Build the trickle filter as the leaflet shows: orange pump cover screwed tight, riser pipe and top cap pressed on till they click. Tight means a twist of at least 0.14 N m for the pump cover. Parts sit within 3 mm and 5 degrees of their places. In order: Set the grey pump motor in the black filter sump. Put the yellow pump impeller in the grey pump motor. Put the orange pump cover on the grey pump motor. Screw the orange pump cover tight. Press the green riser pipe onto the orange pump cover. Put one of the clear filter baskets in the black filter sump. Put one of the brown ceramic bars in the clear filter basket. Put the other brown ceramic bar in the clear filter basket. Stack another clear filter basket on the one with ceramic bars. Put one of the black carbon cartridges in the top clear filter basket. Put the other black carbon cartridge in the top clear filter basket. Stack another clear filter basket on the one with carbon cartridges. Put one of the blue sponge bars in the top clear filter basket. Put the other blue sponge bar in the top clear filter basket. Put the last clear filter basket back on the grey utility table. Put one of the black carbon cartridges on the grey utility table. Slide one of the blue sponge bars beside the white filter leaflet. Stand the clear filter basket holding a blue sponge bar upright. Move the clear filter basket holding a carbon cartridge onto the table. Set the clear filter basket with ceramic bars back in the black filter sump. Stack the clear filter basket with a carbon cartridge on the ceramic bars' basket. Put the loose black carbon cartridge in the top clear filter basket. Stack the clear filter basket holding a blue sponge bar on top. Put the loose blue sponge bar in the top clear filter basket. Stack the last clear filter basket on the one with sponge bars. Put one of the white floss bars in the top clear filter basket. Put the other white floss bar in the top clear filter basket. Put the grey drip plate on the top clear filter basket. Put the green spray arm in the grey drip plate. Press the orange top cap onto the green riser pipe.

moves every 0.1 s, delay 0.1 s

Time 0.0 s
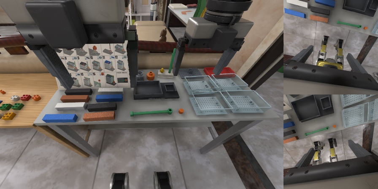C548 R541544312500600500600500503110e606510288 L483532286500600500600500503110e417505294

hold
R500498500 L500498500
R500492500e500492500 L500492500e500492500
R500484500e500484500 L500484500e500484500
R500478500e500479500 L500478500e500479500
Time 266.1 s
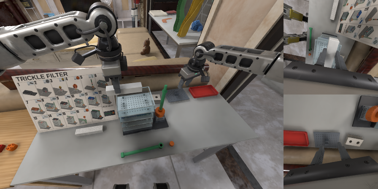C548 R560603361494599513410500457044e602533293 L481568322499600500481500598028e413525296

R502540532503517501500 L516510509
R501539525502514500500 L505513503
R499529515502508500500 L501508501
R498519506501503500500
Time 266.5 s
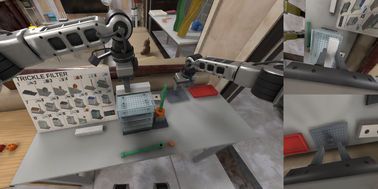C548 R562620373496599516402500479044e589543299 L487573325500600500481500598028e421527299

R499509502 L500500500
R498504501501500500500
R499500501
hold
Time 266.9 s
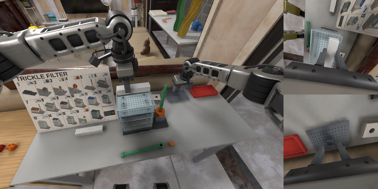C548 R562624374496598517402500480044e586546300 L487573325500600500481500598028e421527299

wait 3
L499505500
L499511500
L500517499
L501520499
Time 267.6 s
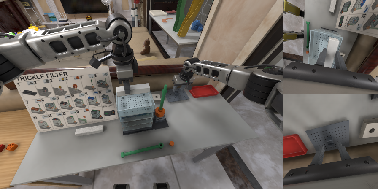C548 R562624374497598517402500480044e586546300 L487575325500600500481500598028e420528299

L500520500
L500517500
L500513500
L500510500
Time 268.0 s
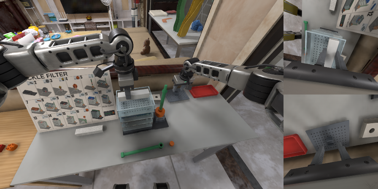C548 R562624374497598517402500480044e586546300 L487584325500600500481500598028e420532299

L500508500
L500507500
hold
hold
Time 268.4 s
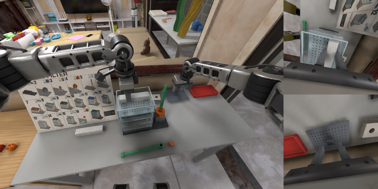C548 R562624374497598517402500480044e586546300 L487587325500600500481500598028e420534299

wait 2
L500500500500500500514
hold
L500499500
L500493500500500500493
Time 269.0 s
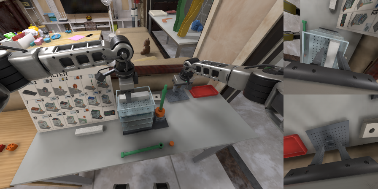C548 R562624374497598517402500480044e586546300 L487587325500600500481500598042e420534299

L500485501
L500475500
L498469499
L490476496
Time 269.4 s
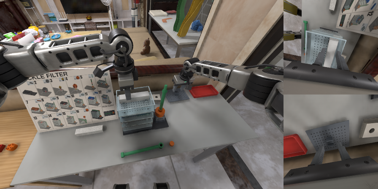C548 R562624374497598517402500480044e586546300 L487581325500600500481500598035e420531299

L479487493500500501504
L465495489
L455498485
L449500482
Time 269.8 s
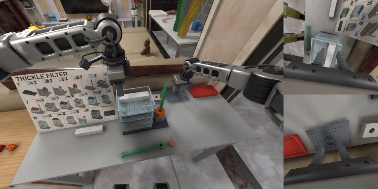C548 R562624374496598517402500480044e586546300 L478574322500600501481499598039e412528295

L447502482
L448508482
L450515483
L457527486499501500500
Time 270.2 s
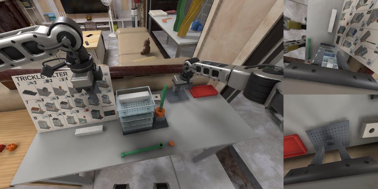C548 R562624374496598517402500480044e586546300 L456575314500600501481499598039e393529281

L466539488
L475548491
L483552494
L486554496
